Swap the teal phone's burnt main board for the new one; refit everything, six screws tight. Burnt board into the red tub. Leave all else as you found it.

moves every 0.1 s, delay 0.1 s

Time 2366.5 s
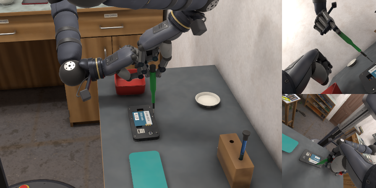C534 R511616448500600507400500494001t516537624i516562625m507545563r490543556l478542551e481543399 L511632476585549519449586506000t521456581i517452624m506456574r490460566l477462560e440596540

R500501499499485500500
R500502499
hold
R500501500
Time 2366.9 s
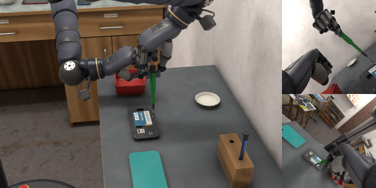C534 R511617447498600507403500476001t516537624i516562625m507545563r490543556l478542551e482543404 L511632476585549519449586506000t521456581i517452624m506456574r490460566l477462560e440596540

hold
hold
R500499500499500501500
R500499500499500502500
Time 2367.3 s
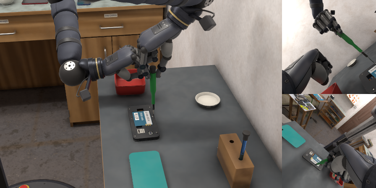C534 R511617447498600506403500476001t516537624i516562625m507545563r490543556l478542551e482543404 L511632476585549519449586506000t521456581i517452624m506456574r490460566l477462560e440596540

hold
hold
hold
R500501501
hold
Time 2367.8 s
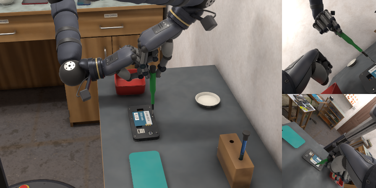C534 R511617448496600505403498476001t516537624i516562625m507545563r490543556l478542551e482543406 L511632476585549519449586506000t521456581i517452624m506456574r490460566l477462560e440596540

R499501500
hold
hold
R500500500
hold
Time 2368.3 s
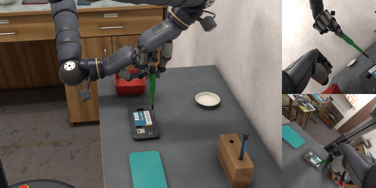C534 R511617447496600505403498476001t516537624i516562625m507545563r490543556l478542551e482543406 L511632476585549519449586506000t521456581i517452624m506456574r490460566l477462560e440596540

R500501501t501518493i503482493
R500502501
R500502500
hold
hold
